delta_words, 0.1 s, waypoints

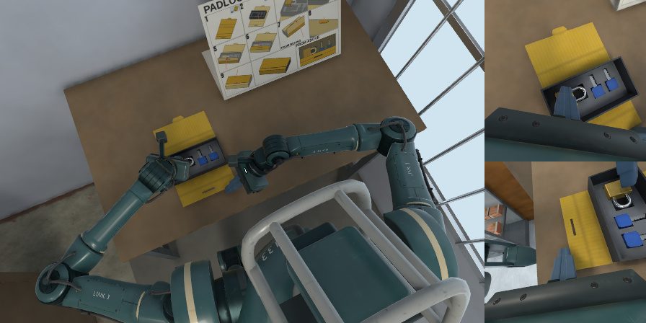R -23 1012 226, -57 76 -32, -41 7 91, 0. L -177 995 307, 8 88 47, 98 1 -20, 0. Base. Camera 1030, 1 96 29, 100 -1 0

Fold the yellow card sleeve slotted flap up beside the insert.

R left 4 up 22 away 6 tipaway 0 open 1 L down 4 ccw 1 B500500500
